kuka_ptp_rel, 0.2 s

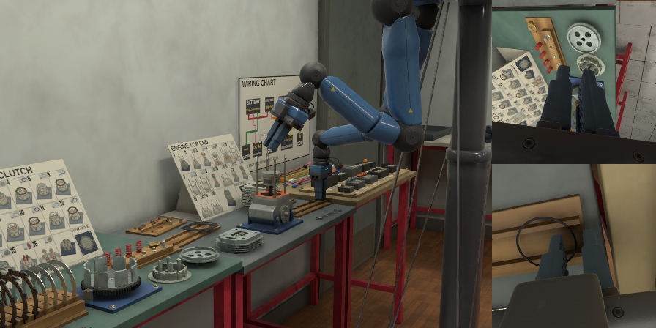R joints 19 11 66 0 -77 -9, 466 -346 816, 0 0 -100, -17 -99 0, 20. L joints 32 -15 144 0 -97 34, 361 389 1114, 44 27 -85, -84 45 -29, 12. Torso joints 832. Base. Camera -329 1968 1349, 43 -89 -17, -90 -44 0

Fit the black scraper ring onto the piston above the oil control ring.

R: PTP_REL {A1 -0.03, A2 0.70, A3 -2.45, A4 0.01, A5 1.68, A6 -0.21}
